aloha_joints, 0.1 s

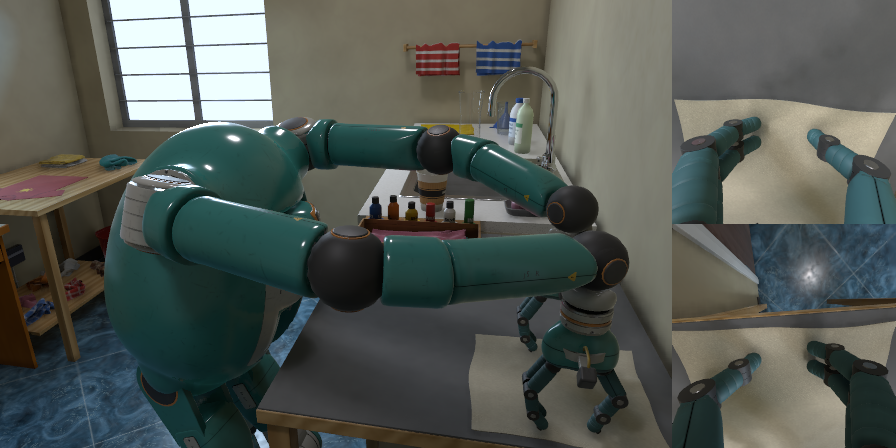R joints 98 40 -76 55 92 -87 -151, 624 -169 18, -2 0 -100, -99 -10 2, 50, tips 0 -34 145, 12 33 146, -12 33 146. L joints 109 21 -91 44 -75 82 49, 607 15 21, -1 1 -100, 100 10 -1, 50, tips 0 34 145, 12 -33 147, -12 -33 147. Torso joints 451. Base. Camera 555 -816 524, -35 87 -35, 93 36 -4
[1.904, 0.366, -1.587, 0.763, -1.308, 1.425, 0.864, 0.40, 0.000, 0.034, 0.145, 0.012, -0.033, 0.147, -0.012, -0.033, 0.147, 1.713, 0.700, -1.324, 0.952, 1.612, -1.515, -2.633, 0.39, 0.000, -0.034, 0.145, 0.012, 0.033, 0.146, -0.012, 0.033, 0.146, 0.451, 0.000, 0.000, 0.000]

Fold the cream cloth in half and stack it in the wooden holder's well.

[1.899, 0.364, -1.588, 0.760, -1.310, 1.421, 0.862, 0.40, 0.000, 0.034, 0.145, 0.012, -0.033, 0.147, -0.012, -0.033, 0.146, 1.709, 0.697, -1.324, 0.950, 1.609, -1.510, -2.635, 0.40, 0.000, -0.034, 0.145, 0.012, 0.033, 0.146, -0.012, 0.033, 0.146, 0.451, 0.000, 0.000, 0.000]
